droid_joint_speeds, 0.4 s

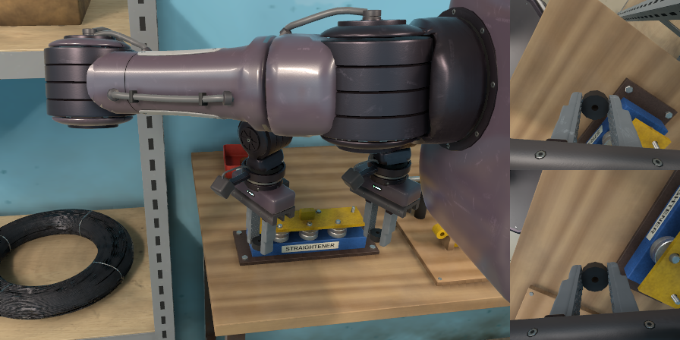R joints 99 1 -124 100 -56 4 -112, 377 25 78, 0 -1 -100, 87 49 0, 25. L joints 75 58 -97 114 -75 -15 80, 389 237 82, 0 0 -100, 90 43 1, 26. Torso joints 806. Base. Camera -343 430 656, 84 -21 -50, -22 -98 3

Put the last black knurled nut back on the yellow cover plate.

[0.20, -0.09, -0.15, -0.30, 0.16, 0.36, -1.07, 1.00, 0.32, -0.22, -0.20, -0.28, 0.02, 0.25, 1.69, 1.00, -0.004, 0.000, 0.000, 0.000]
